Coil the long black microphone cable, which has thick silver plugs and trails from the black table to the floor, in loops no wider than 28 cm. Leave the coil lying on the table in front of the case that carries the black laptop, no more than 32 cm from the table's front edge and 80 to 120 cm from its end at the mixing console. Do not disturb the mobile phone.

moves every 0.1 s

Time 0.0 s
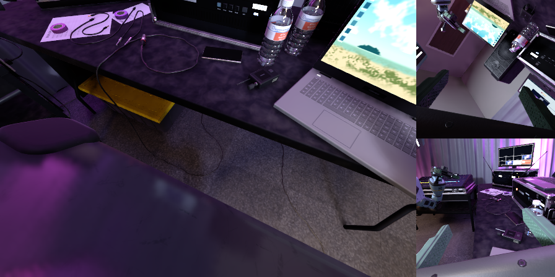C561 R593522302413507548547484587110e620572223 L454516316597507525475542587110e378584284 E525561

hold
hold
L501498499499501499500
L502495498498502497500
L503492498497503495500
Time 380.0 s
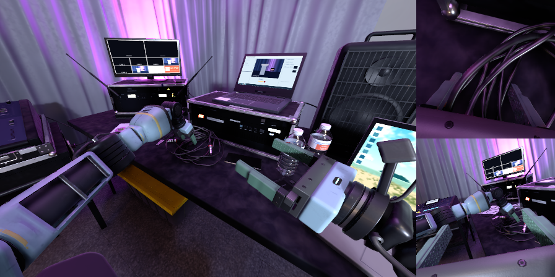C528 R526540314437493577578500563110e585602226 L476598427525590536582500443072e437556335 E534528

L500500500500500500497
hold
L500500500500500500497
hold
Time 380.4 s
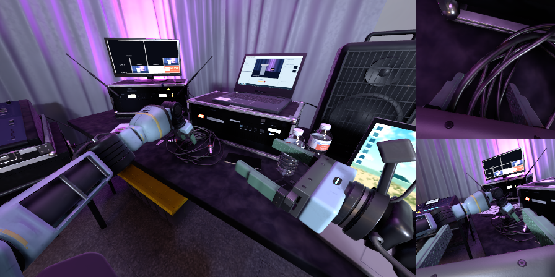C528 R526540314437493577578500563110e585602226 L476597427525590536582500443067e437556335 E534528

L500500501500500500497
hold
L500500500500500500497
hold
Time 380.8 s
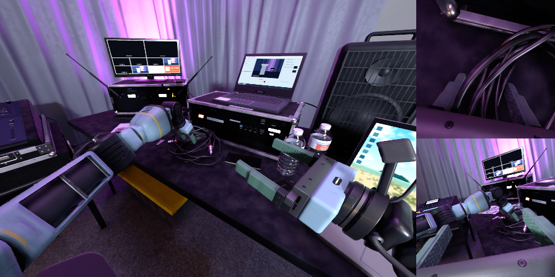C528 R526540314437493577578500563110e585602226 L476597427525590536582500443062e437556335 E534528

L500500500500500500497
hold
L500500500500499500497
hold
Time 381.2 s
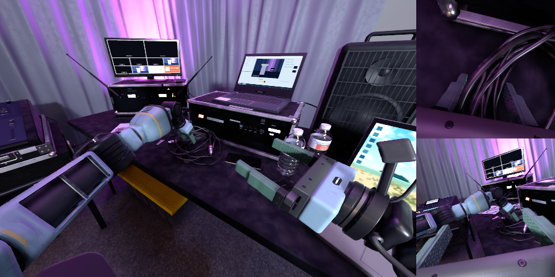C528 R526540314437493577578500563110e585602226 L476597427525590536582500443056e437556335 E534528

L499501500500500500497
hold
L500500501500500500497
hold
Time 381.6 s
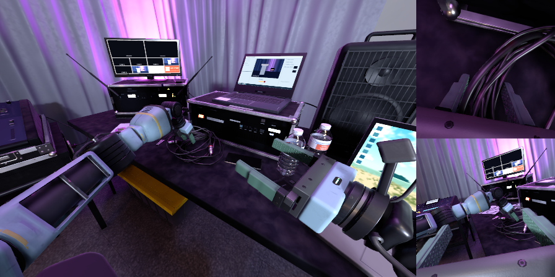C528 R526540314437493577578500563110e585602226 L476597427525590536582500443051e438556335 E534528

L500500500501500500497
hold
L499501500500500500497
hold
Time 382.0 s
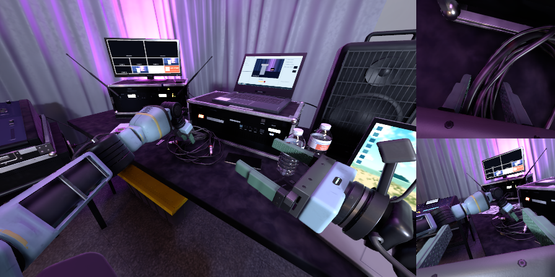C528 R526540314437493577578500563110e585602226 L476598427525590536582500443046e437557335 E534528

L500500500500500500497
hold
L500500500500500500497
hold
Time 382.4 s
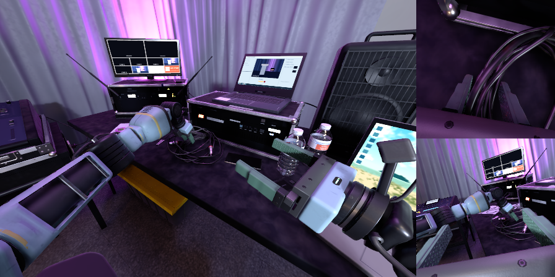C528 R526540314437493577578500563110e585602226 L476597427525590536582500443041e437557335 E534528

L500500501500500500497
hold
L500500500
L500500500500500500497
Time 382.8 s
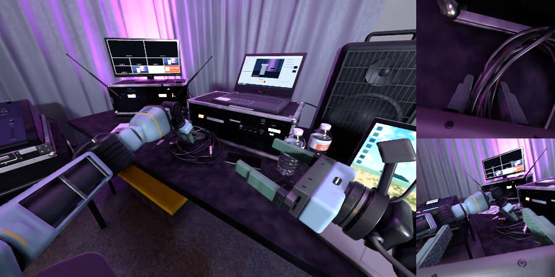C528 R526540314437493577578500563110e585602226 L476597427526590536582500443037e437556335 E534528

hold
L500501500500499501497
hold
L500500501500500500497
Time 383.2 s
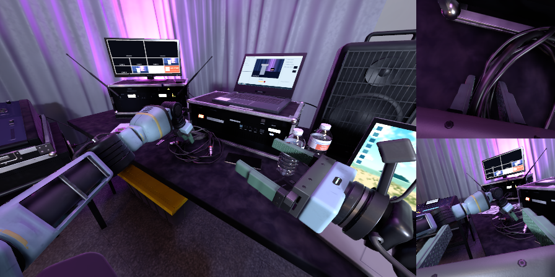C528 R526540314437493577578500563110e585602226 L476597427525590536582500443032e437556335 E534528

hold
L500500500500500500497
hold
L500501500501500500497
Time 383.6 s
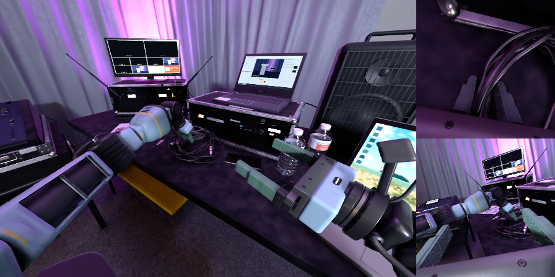C528 R526540314437493577578500563110e585602226 L476597427525590536582500443027e437556335 E534528

hold
L500500501500499500497
hold
L500501500500500500497
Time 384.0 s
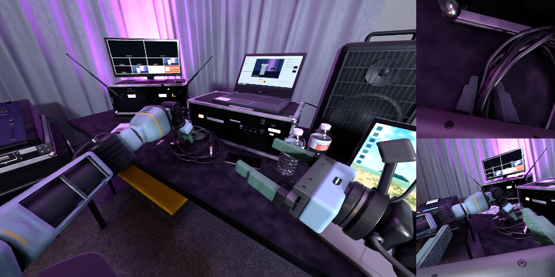C528 R526540314437493577578500563110e585602226 L476597427525590536582500443023e437556335 E534528

hold
L499500501500500500497
hold
L500501500500500500497
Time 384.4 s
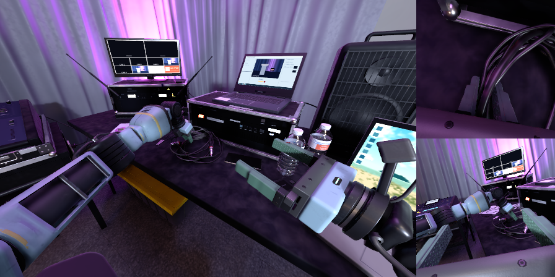C528 R526540314437493577578500563110e585602226 L476597427525590536582500443020e437556335 E534528

hold
L500500501500499500497
hold
hold
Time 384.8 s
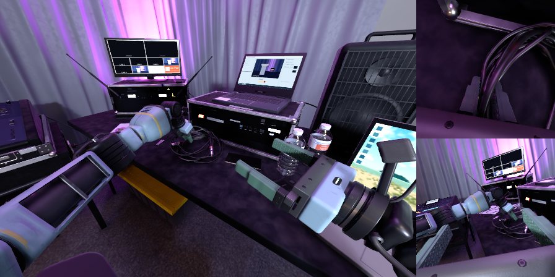C528 R526540314437493577578500563110e585602226 L476597427525590536582499443019e437556335 E534528

hold
L500500500501500500497
hold
hold
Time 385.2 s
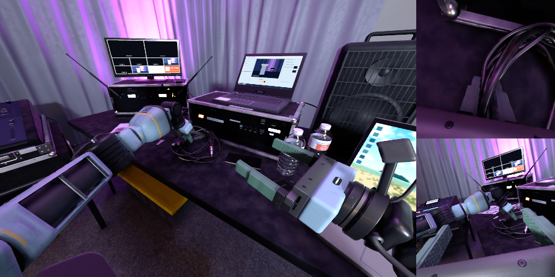C528 R526540314437493577578500563110e585602226 L476597426525590536582500443018e437557335 E534528

L499500499
L497500496500500500500
L492500491500501500500
L490500486500502500497
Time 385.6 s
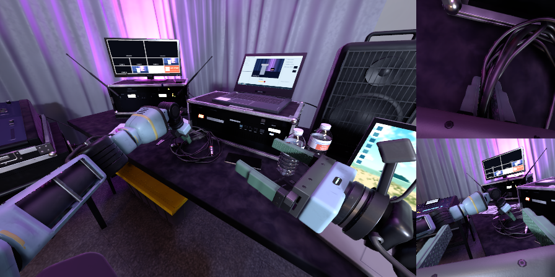C528 R526540314437493577578500563110e585602226 L474597424526590536581500442018e432558334 E534528

L489500485500503500500e470505495
L490500485500503500500
L490500485500503500500
L490500485500503500500
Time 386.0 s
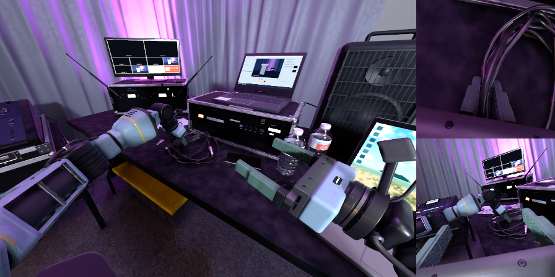C528 R526540314437493577577500563110e585602226 L469597417527590535579501438018e419560332 E534528

L489500485499503500500
L491500488499503500500
hold
hold
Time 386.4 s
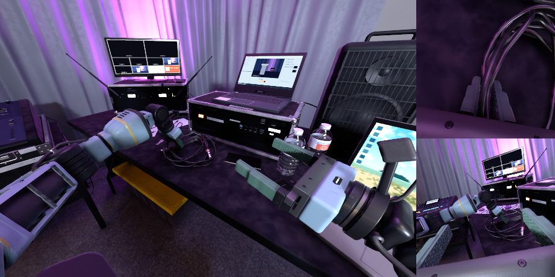C528 R526540314437493577578500563110e585602226 L466597413528590534577500436018e413561330 E534528

hold
hold
L499500497500505500500
L498500495500509500500
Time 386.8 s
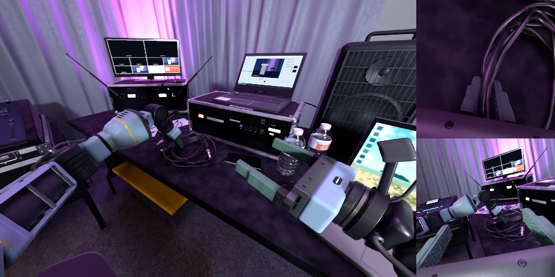C528 R526540314437493577578500563110e585602226 L466597412529590532574500433018e412561329 E534528

L496500495500510500500
L497500495500510500500
L497500494501510500500
L497500494500510500500
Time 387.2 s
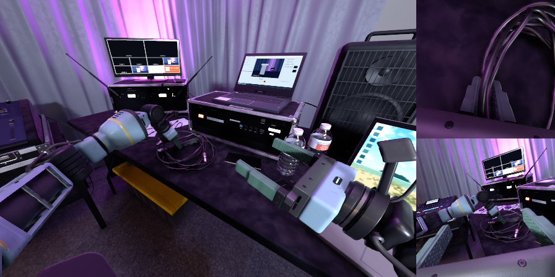C528 R526540314437493577578500563110e585602226 L465597410534590528564500423018e410561328 E534528

L497500494500510500500
L497500495500510500500
L498500496
L499500498500502500500
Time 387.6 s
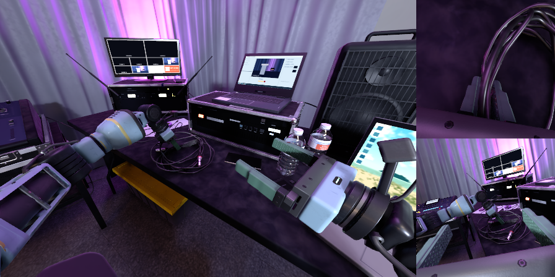C528 R526540314437493577578500563110e585602226 L464597408537590524555500417018e409561328 E534528

hold
L500500500
L501500501
L502500502500498500500
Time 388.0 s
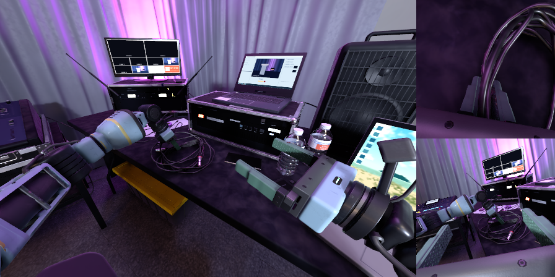C528 R526540314437493577578500563110e585602226 L464597409537590524556500417018e409561328 E534528

L504500504500495500500
L505500505500494500500
L505500505500494500516
L503500503
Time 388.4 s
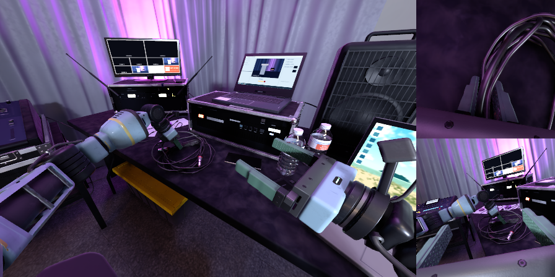C528 R526540314437493577578500563110e585602226 L466597410534590528563500422029e411561329 E534528

hold
L500499500
hold
hold
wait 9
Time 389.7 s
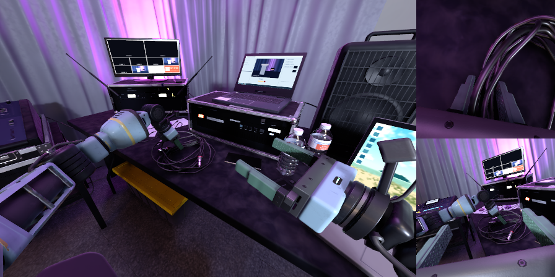C528 R526540314437493577578500563110e585602226 L466597410534590528563500422034e411561329 E534528

hold
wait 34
L500500500500499500503
L500499500
L500497500
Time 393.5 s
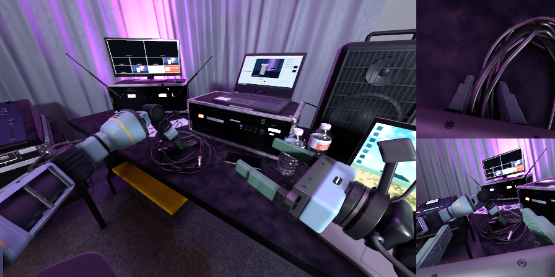C528 R526540314437493577578500563110e585602226 L466596410534590528563500423037e411561329 E534528

L499489499
L497481498
L495475497
L495473496500501500503e496487500
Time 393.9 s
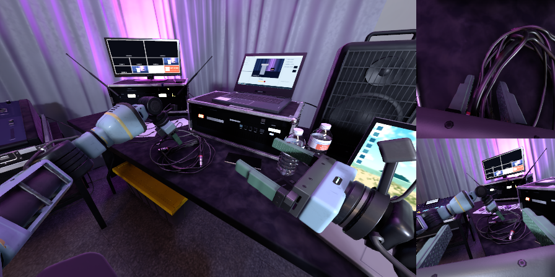C528 R526540314437493577578500563110e585602226 L464588409534590528563500423037e410559329 E534528

L495472496
L495472496
L495472497500500501500
L494471497500502502500
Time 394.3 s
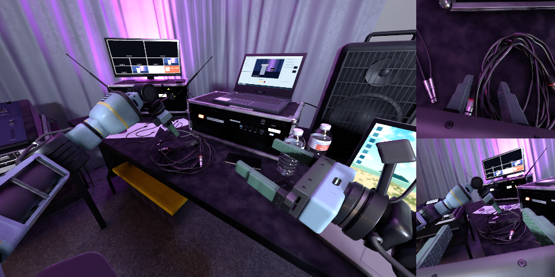C528 R526540314437493577578500563110e585602226 L462576408534590528563501422040e410554329 E534528

L491472498501509505500
L487472499502516508500
L484472500503520511503
L483472501503522512500
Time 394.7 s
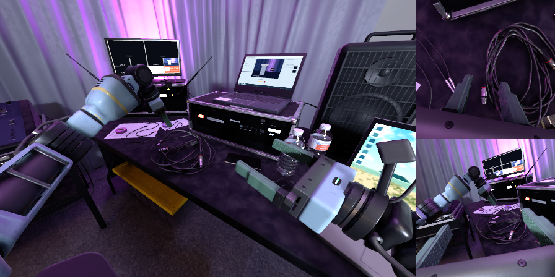C528 R526540314437493577578500563110e585602226 L456563407529593523540510409043e413547331 E534528

L483472501503522512500
L483472501503522512500
L482471501503523513500
L484473501503521512500
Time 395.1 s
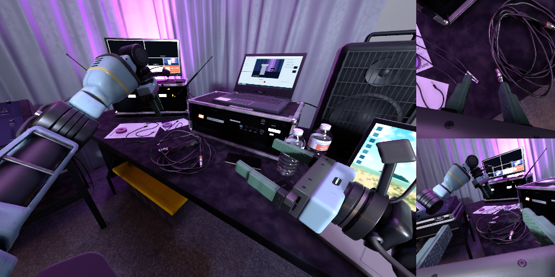C528 R526540314437493577578500563110e585602226 L449550408519597518505517402043e421535332 E534528

L490484501502513507500
hold
hold
hold
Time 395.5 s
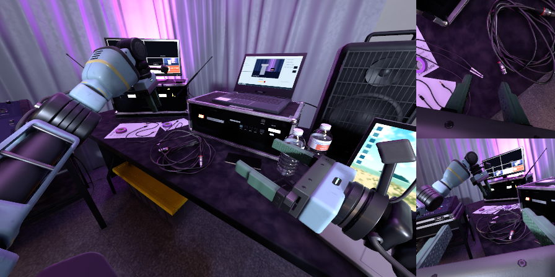C528 R526540314437493577578500563110e585602226 L447548408517597517497518402043e424531332 E534528

L504509487500506506523
L507518473500513512500
L507523466499517515540e472518495
L508525461498519518528e473510492
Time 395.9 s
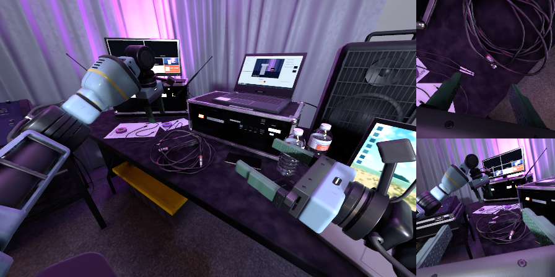C528 R526540314437493577577500563110e585602226 L449555396501599515474515405080e415537331 E534528

L510528457498521519535e477504493
L511530457498521519500e481499493
L509531462498519517510e485496494
L507532474498512511500e492502497
